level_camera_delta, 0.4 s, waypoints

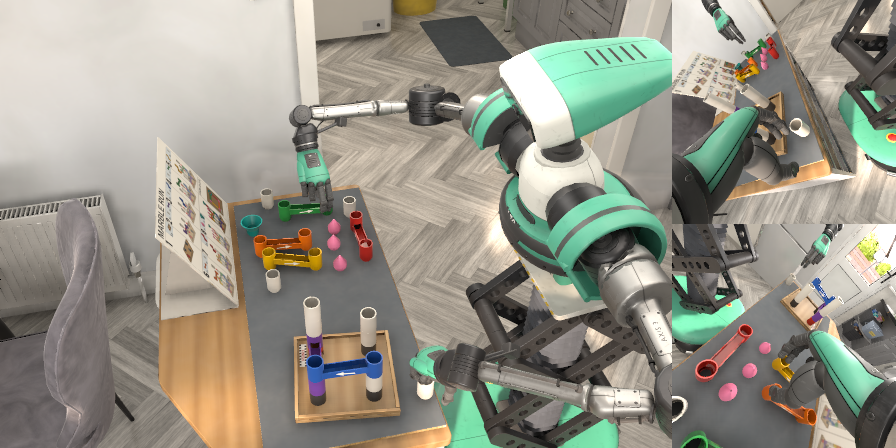R -77 1061 1356, 0 100 -1, 29 -1 -96, 46, tips 15 16 124, 24 78 126, 7 77 125, -10 41 66, -21 39 60. L 159 1093 791, 0 100 0, 35 0 -94, 46, tips 15 -16 124, 24 -77 125, 6 -78 125, -10 -41 66, -22 -39 59. Base. Camera 1942, -2 64 76, 100 4 0

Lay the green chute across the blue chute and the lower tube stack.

R505561634501482501499t500500500i500500500m500499500r500500499l500500500 L500500500t500500500i500500500m500501500r500500500l500500500 B500500500
